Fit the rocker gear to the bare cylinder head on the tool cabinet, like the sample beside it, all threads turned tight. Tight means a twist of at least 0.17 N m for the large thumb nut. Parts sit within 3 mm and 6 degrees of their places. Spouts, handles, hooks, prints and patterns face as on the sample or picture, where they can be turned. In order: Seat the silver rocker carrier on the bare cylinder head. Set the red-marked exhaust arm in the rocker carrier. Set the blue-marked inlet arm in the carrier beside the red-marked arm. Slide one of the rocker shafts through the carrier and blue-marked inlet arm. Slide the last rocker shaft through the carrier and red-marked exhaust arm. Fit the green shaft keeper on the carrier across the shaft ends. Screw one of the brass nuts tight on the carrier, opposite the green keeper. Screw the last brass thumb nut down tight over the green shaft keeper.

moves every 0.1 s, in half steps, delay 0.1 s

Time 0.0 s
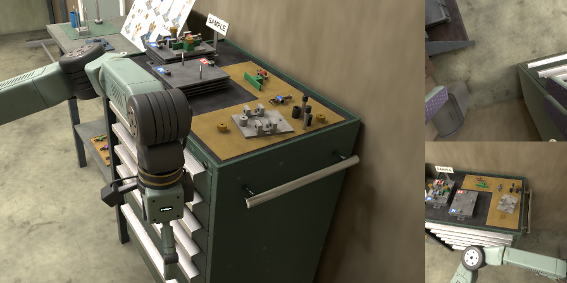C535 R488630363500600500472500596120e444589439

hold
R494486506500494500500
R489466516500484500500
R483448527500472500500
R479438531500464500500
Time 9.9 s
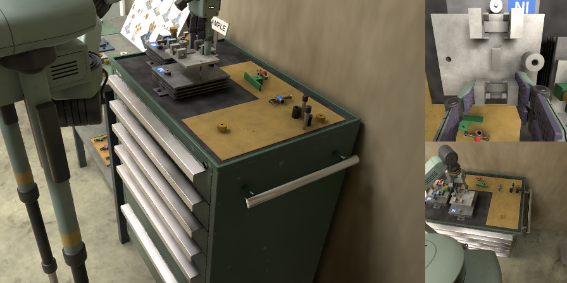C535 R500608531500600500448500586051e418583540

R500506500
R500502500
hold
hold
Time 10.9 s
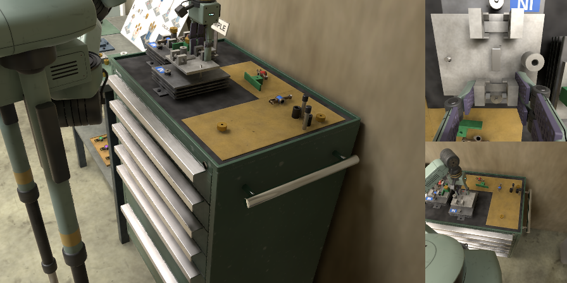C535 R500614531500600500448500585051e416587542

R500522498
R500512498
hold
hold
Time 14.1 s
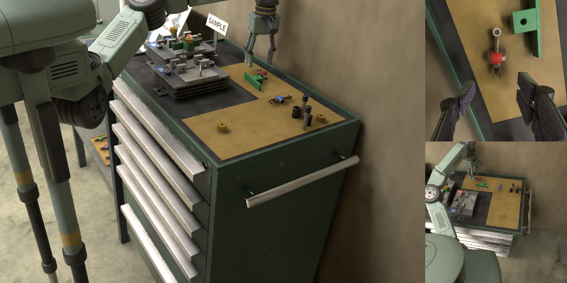C535 R547626555500600500403500475058e461584535

R500530500
R500530500
R500522500
hold
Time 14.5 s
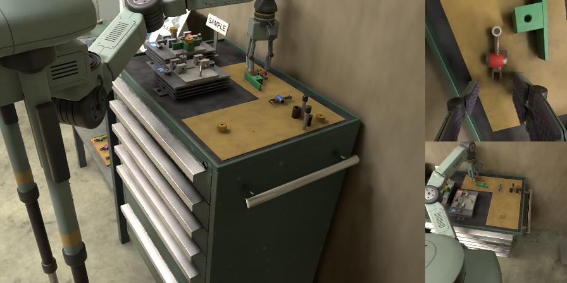C535 R547632555500600499403500476039e459587536

hold
R500500500
hold
R500500500502500500475
hold
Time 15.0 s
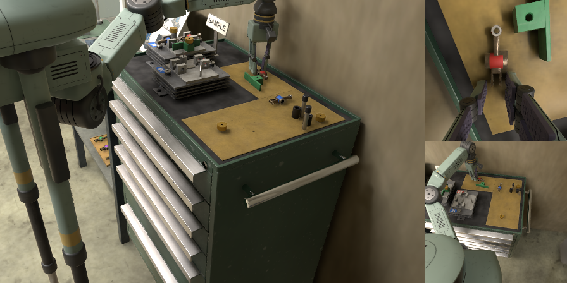C535 R547632555500600500403500476025e459587537

R500500500500500500500
hold
hold
hold
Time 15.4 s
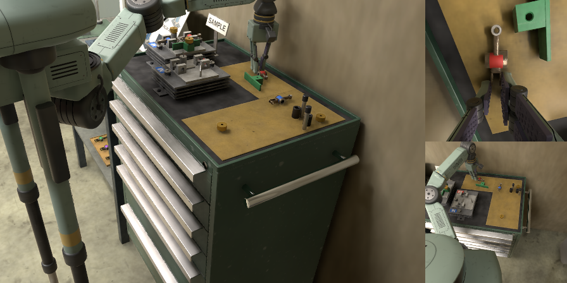C535 R547632555500600500403500476013e459587537

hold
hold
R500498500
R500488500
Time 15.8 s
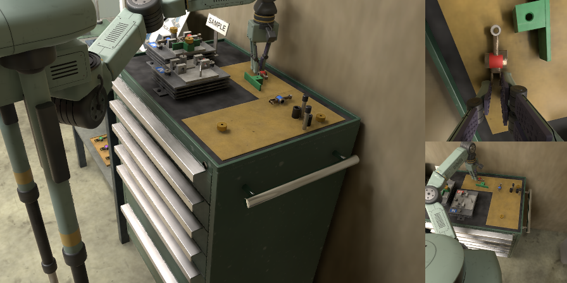C535 R547632555500600500403500476012e459587537

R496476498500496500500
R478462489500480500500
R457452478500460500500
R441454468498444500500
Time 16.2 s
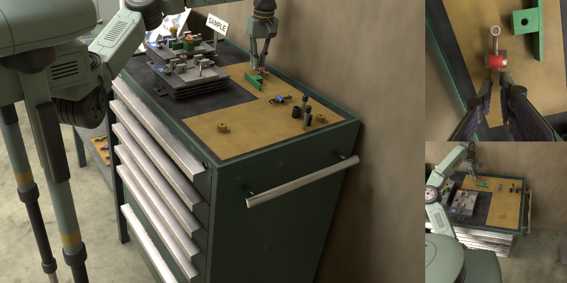C535 R543626553501600500406501465014e454582536

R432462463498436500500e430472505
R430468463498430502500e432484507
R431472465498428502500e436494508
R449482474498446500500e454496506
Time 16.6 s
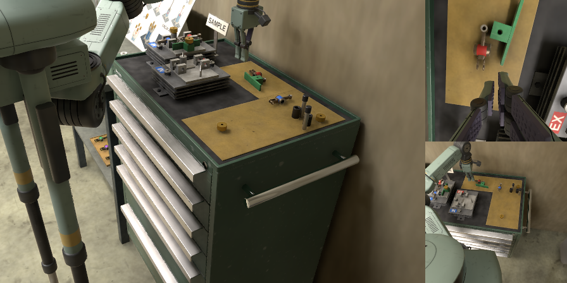C535 R529618545501600500433501425000e439577537

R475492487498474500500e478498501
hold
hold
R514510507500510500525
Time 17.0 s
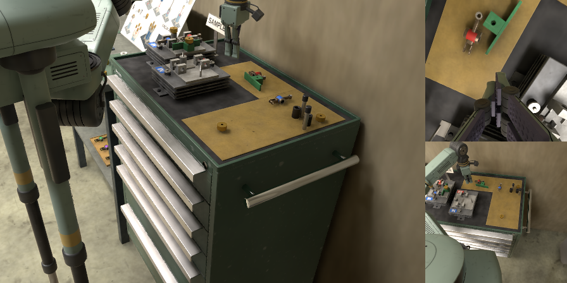C535 R524616543501600500448501415000e436577538

R531520515500522500500
R539526517500530500500
R539528518500534500500
R537526519500534500500
